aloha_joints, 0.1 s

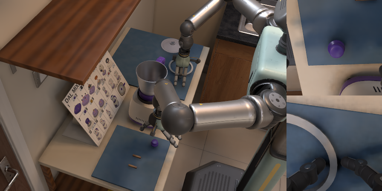R joints 96 51 -124 109 -62 -6 45, 459 -297 26, 0 -1 -100, -19 98 -1, 21, tips 0 -22 144, 23 97 134, 0 17 145, -23 102 130. L joints 107 40 -125 118 -62 0 -23, 450 205 91, 1 -1 -100, 99 -12 1, 126, tips 0 76 145, 23 -103 129, 0 -73 147, -23 -103 129. Torso joints 812. Base. Camera 289 1053 1291, 18 -65 -74, -95 -32 5
[1.862, 0.698, -2.183, 2.061, -1.087, -0.001, -0.394, 1.00, 0.000, 0.076, 0.145, 0.023, -0.103, 0.129, 0.000, -0.073, 0.147, -0.023, -0.103, 0.129, 1.674, 0.898, -2.155, 1.911, -1.078, -0.112, 0.777, 0.17, 0.000, -0.022, 0.144, 0.023, 0.097, 0.134, 0.000, 0.017, 0.145, -0.023, 0.102, 0.130, 0.812, 0.000, 0.000, 0.000]

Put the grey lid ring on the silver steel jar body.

[1.862, 0.697, -2.183, 2.059, -1.087, 0.001, -0.395, 1.00, 0.000, 0.076, 0.144, 0.023, -0.102, 0.129, 0.000, -0.074, 0.146, -0.023, -0.102, 0.129, 1.672, 0.898, -2.156, 1.908, -1.075, -0.110, 0.775, 0.22, 0.000, -0.026, 0.146, 0.023, 0.103, 0.129, 0.000, 0.020, 0.147, -0.023, 0.103, 0.129, 0.812, 0.000, 0.000, 0.000]
